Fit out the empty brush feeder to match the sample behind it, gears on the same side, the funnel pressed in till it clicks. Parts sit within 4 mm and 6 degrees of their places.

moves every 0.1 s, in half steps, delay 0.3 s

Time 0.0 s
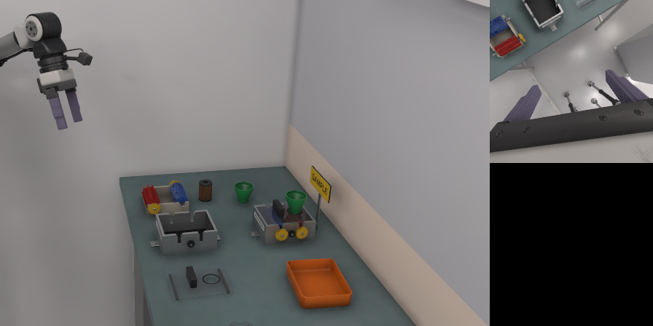C524 R405634593527594479496480402110e319624639

hold
B501497500
B502490500
B504480500
B506472500
B508467500
B508467500
B507469500
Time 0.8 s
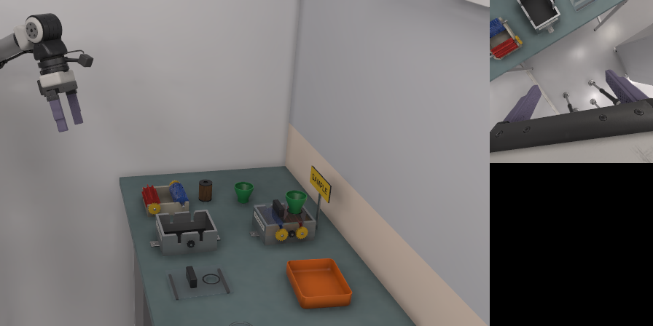C524 R407634588527594479496479402110e320624635

B505475500
B504484500
B502494500
hold
hold
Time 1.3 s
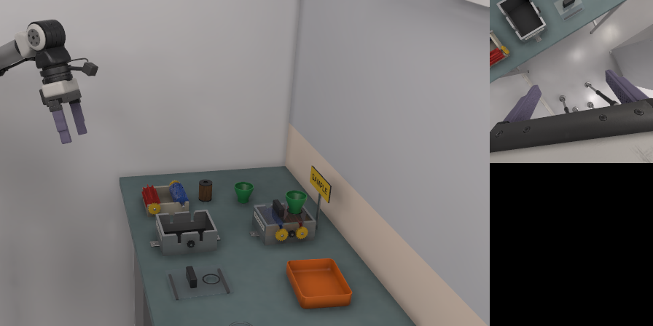C524 R413634572527594479496480402110e326624619

hold
hold
hold
hold
R507510511500488500500
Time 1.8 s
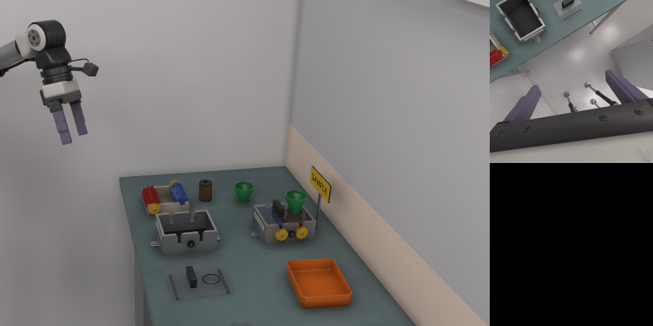C524 R413634572527594479496480402110e327624618

R514522525498474498460
R523536540496458496460
R528544551497446494460
R531550555499440494500
R531550557499438494460
R531552559499438494465e483496492
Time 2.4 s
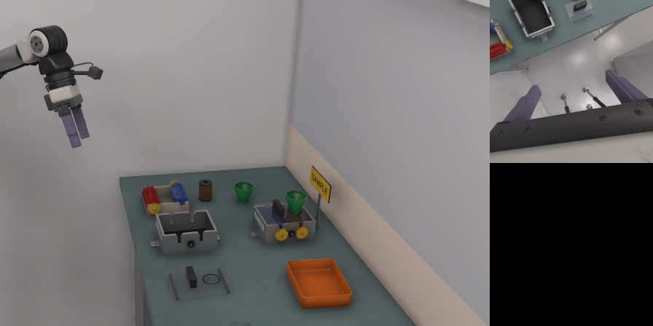C524 R416638577532593483514478403110e323625617

R529552561501438494500e498506502
R529552561501438494500e509512509
R529550559501438492500e517510509
R529550559503438492500e525512514
R527550561503438494500e535510515
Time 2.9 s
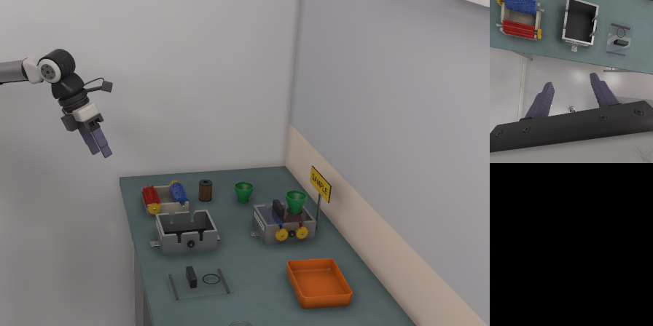C524 R424652593540591503563475426055e317623615

R525552560504438494500e543514518
R525552558504438494500e553516519
R525552558504438496500e557504515
R525552558504438496500
R523554558506444497500
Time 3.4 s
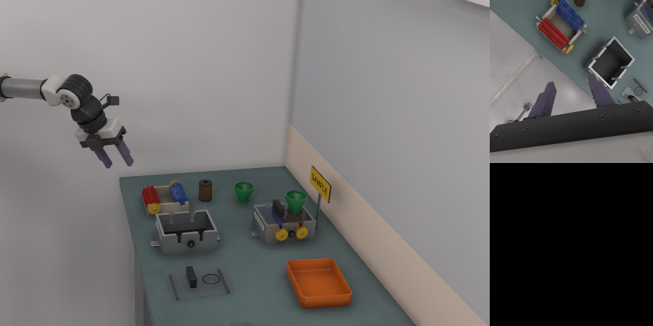C524 R431666609537589528591471472055e324627619

R520556554506452497500
R517548542504468498500
R510538527500484500500
R503520514
R502506504
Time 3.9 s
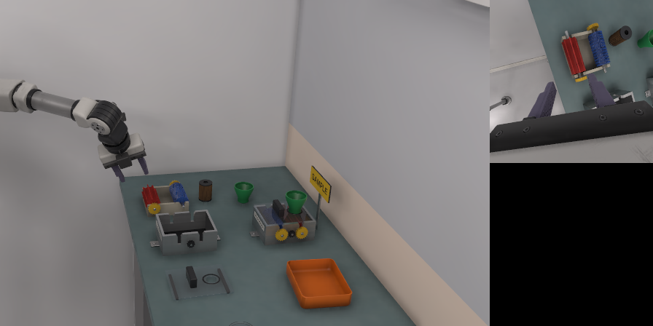C524 R438681624520586547592468520055e339627621

hold
hold
R507516511
R514532523
R520544530
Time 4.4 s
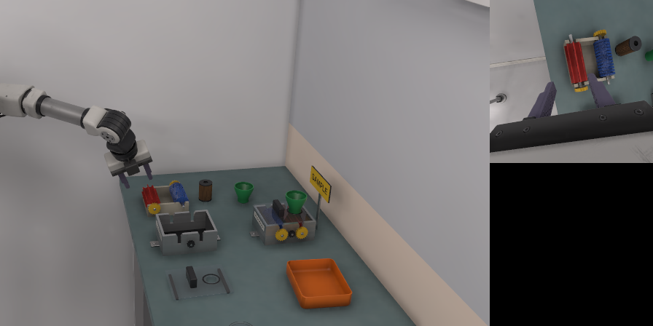C524 R439686628516586549591468527055e342629622

R519546532502502500500
R518546530
R516544527
R510536523
R506532519
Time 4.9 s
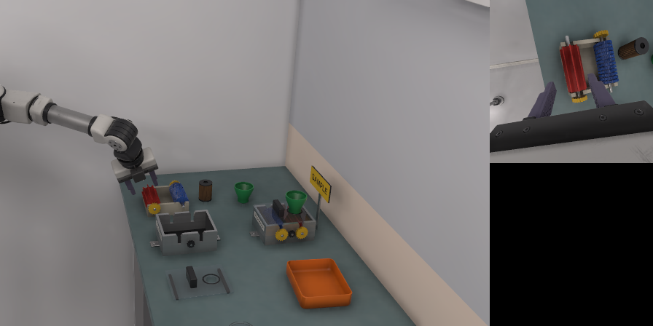C524 R443695634516586549591468526055e345634624

R505528516
R507524515
R503514508
hold
R500500500
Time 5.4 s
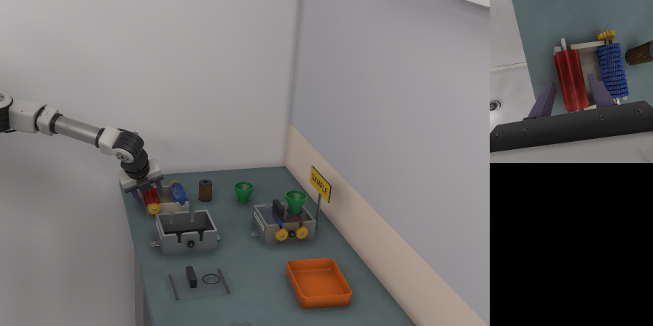C524 R445704640517586549591468526055e348640625

R500500500500500500471
R500500500
hold
hold
hold
